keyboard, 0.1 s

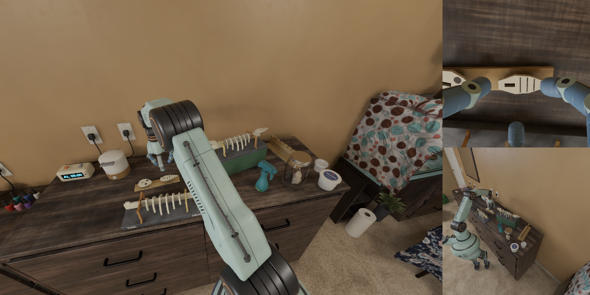R -291 545 610, 1 100 -1, 98 -1 -21, 57, tips 0 -37 147, 31 18 147, -31 18 147. Base. Head -64 36. Camera 1580, 0 59 81, 100 0 0

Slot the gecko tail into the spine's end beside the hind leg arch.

> d2 f14 s1
